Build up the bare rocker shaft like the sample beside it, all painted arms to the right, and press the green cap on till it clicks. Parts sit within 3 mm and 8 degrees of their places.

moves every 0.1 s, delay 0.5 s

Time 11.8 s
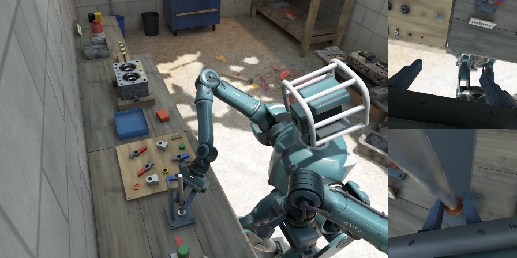C541 R486747426453570446425500566034e512674522 L553675347499600500472500596110e618656331

hold
R500501500501500499511
hold
hold
R500498500
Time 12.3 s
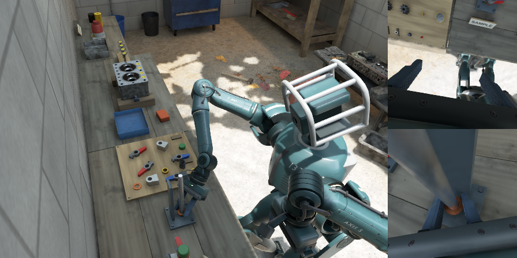C541 R486754426453570446425500566034e509682523 L553675347499600500472500596110e618656331

R501497501
R506490507
R510483515
R507477526499501500500
R499477535500503500507
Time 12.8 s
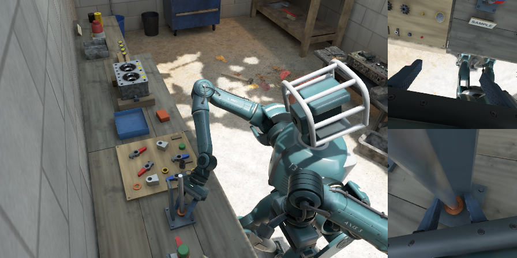C541 R487754426454571447425500566045e509681522 L553675347499600500472500596110e618656331

R485485540500506500500e519509544
R471493541500507500500e518519542
R464499543500508500500e518523537
R463499542500508500500e518518531
R464499542500508500500e517514525
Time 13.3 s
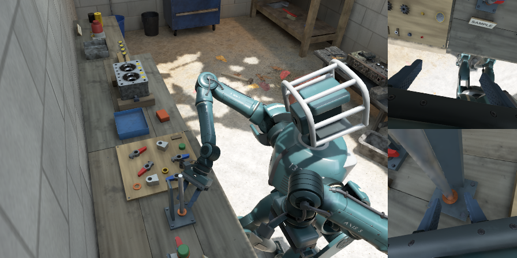C541 R489745436452571447426500567045e516677535 L553675347499600500472500596110e618656331

R463498542500508500500e516516522
R463499543500508500500
R464499543501508500500
R464498542501508500500
R464499542500508500500
